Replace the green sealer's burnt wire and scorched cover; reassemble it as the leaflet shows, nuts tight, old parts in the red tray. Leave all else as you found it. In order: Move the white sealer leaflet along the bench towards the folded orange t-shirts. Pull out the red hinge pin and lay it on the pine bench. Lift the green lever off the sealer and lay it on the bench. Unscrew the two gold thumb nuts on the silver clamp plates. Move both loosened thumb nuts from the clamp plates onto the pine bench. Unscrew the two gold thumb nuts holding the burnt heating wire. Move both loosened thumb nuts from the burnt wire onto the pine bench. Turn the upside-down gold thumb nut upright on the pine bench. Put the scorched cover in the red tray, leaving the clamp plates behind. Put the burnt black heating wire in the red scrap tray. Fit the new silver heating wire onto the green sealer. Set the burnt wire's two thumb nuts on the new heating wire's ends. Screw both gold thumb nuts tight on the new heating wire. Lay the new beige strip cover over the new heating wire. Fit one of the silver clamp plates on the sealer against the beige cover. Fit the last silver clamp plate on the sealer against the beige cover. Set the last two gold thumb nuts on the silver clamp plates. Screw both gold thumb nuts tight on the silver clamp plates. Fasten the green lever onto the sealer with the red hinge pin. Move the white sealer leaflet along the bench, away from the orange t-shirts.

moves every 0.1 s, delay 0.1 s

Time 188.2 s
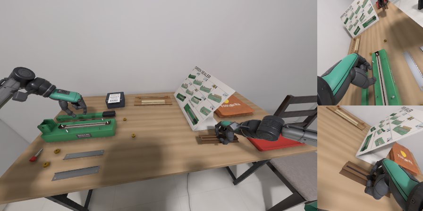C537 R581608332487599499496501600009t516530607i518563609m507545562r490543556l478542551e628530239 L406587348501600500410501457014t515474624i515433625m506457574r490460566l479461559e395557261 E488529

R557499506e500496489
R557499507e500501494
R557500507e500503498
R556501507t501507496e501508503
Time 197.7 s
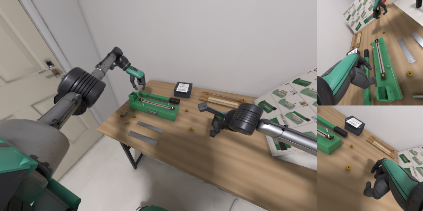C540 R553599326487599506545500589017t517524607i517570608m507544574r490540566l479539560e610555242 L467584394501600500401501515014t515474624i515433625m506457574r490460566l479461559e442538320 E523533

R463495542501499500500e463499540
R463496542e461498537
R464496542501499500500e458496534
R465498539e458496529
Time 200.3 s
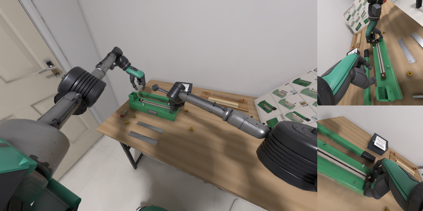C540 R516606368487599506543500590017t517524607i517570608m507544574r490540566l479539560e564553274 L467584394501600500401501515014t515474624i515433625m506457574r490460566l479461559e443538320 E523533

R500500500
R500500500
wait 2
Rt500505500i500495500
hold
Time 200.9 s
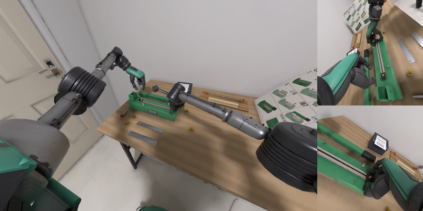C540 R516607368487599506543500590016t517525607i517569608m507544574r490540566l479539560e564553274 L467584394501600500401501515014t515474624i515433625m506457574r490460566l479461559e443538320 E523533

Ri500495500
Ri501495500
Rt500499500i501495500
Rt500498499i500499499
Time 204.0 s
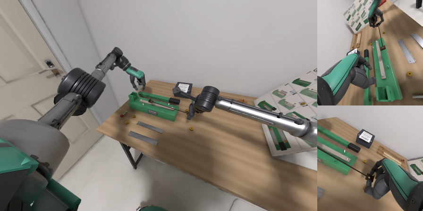C540 R538597341483598509543499590009t518530607i518562608m507545563r490543556l478542551e602548255 L467584394501600499401501515014t515474624i515433625m506457574r490460566l479461559e442538320 E523533

R536504458e534499458
R536504458e531498455
R536504459e528496452
R536504459e525495449
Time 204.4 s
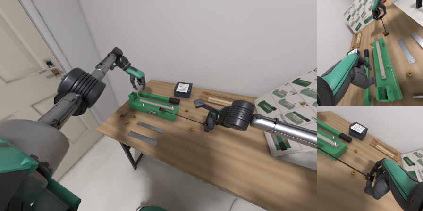C540 R553598324483598509543499590009t518530607i518562608m507545563r490543556l478542551e615548236 L467584394501600499401501515014t515474624i515433625m506457574r490460566l479461559e442538320 E523533

R536504459e521493447
R536505460
R537504461
R539504462
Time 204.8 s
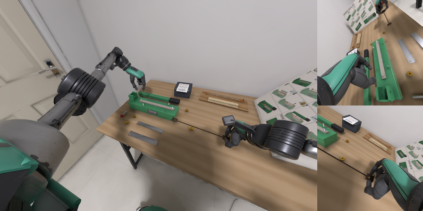C540 R566600310483598509543499590009t518530607i518562608m507545563r490543556l478542551e622545219 L467584394501600500401501515014t515474624i515433625m506457574r490460566l479461559e442538320 E523533

R540504464
R541504465500501500500
R543503467
R544503469500501500500t499502499i501494497m500500501r500499501l500500501
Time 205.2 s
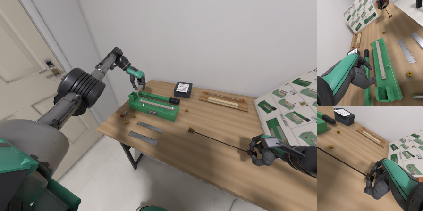C540 R583602295483598509543499590008t518530607i518562608m507545563r490543556l478542551e623541194 L467584394501600500401501515014t515474624i515433625m506457574r490460566l479461559e442538320 E523533

R545503471500502499500m500499502r500499502l501499502
R546504472m500499503r500499503
R547503473500502499500
R547503473e485490471
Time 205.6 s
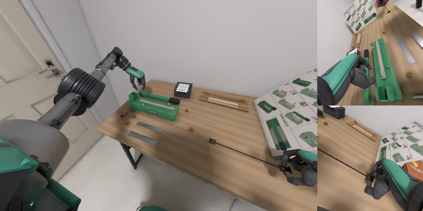C540 R602603282484598510545498589008t517530607i518562608m507544565r490542558l479541552e618535175 L467584394501600500401501515014t515474624i515433625m506457574r490460566l479461559e442538320 E523533

R547503474500502499500e486493475 Le500500500
R547503474500502499500e487494480
R547504473500502499500m500500501l500500501
R547502474
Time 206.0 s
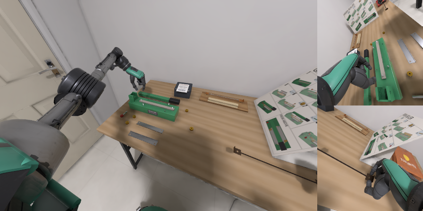C540 R621605271486598510547498588008t517529607i518562608m507544566r490542559l479541553e612531164 L467584394501600500401501515014t515474624i515433625m506457574r490460566l479461559e442539320 E523533

R547502474500501499500
R547503474500502499500
R548503475500502498500
R547504476e499507497
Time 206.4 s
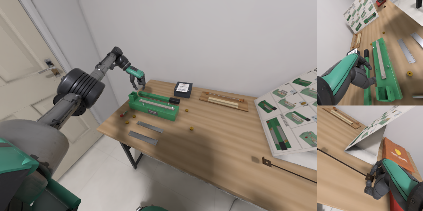C540 R641606261487599511549497587008t517529607i518562608m507544567r490542559l478541554e609528160 L467584394501600500401501515014t515474624i515433625m506457574r490460566l479461559e441539320 E523533

R548503476500501499500
R548503476501502499500
R548503475
R548502476500502498500
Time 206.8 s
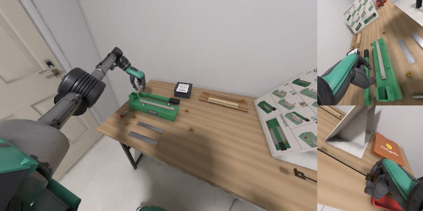C540 R661608251488599511551496586008t517529607i518562608m507544567r490542559l478541554e609532161 L467584394501600500401501515014t515474624i515433625m506457574r490460566l479461559e442538320 E523533

R548503477
R548503477500502499500
R546502478
R538502481500501498500
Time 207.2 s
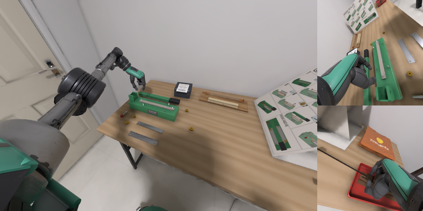C540 R684609240490599512553495584008t517529607i518562608m507544567r490542559l478541554e614536168 L467584394501600500401501515014t515474624i515433625m506457574r490460566l479461559e442538320 E523533

R527502486500501498500
R515501492
R506499497
hold
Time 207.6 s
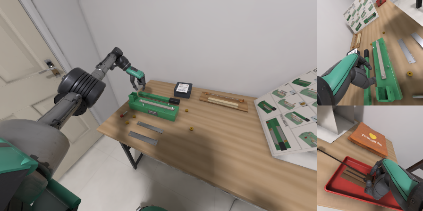C540 R694610235491599512554494584008t517529607i518562608m507544567r490542559l478541554e616537172 L467584394501600500401501515014t515474624i515433625m506457574r490460566l479461559e442538320 E523533

hold
hold
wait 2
B500496500
B500487500
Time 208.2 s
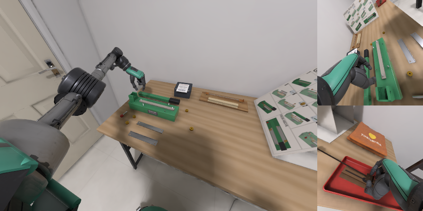C540 R694610235491599512554494584008t517529607i518562608m507544567r490542559l478541554e616537172 L467584394501600500401501515014t515474624i515433625m506457574r490460566l479461559e442538320 E523533

R501501499 B500475500
B499463499
B499455499
B499452500
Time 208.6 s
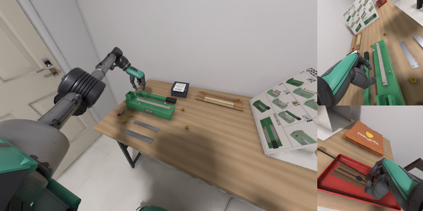C540 R694609235492599512554494584008t517529607i518562608m507544567r490542559l478541554e618537171 L467585394502600499401502515014t515474624i515433625m506457574r490460566l479461559e443538319 E523533

B500453500
B500459499
B500469499
B499483500
